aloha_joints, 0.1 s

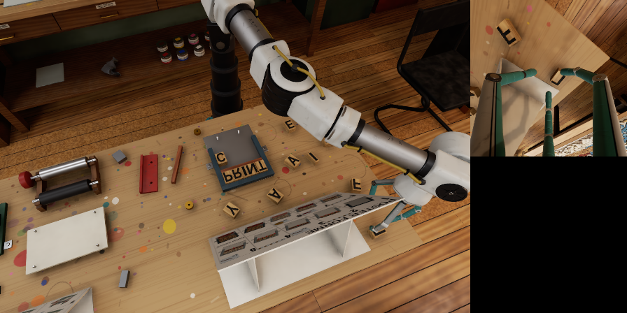R joints 73 66 -79 42 -99 87 -141, 493 -686 55, -15 -8 -99, 46 -89 0, 59, tips 0 -36 199, 31 18 199, -31 18 199. Torso joints 430. Base. Camera 135 -1007 839, -6 54 -84, 100 6 -3
[1.272, 1.147, -1.371, 0.725, -1.734, 1.524, -2.468, 0.34, 0.000, -0.036, 0.199, 0.031, 0.018, 0.199, -0.031, 0.018, 0.199, 0.430, 0.000, 0.000, 0.000]

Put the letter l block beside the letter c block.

[1.276, 1.137, -1.378, 0.706, -1.761, 1.499, -2.458, 0.34, 0.000, -0.036, 0.199, 0.031, 0.018, 0.199, -0.031, 0.018, 0.199, 0.430, 0.000, 0.000, 0.000]
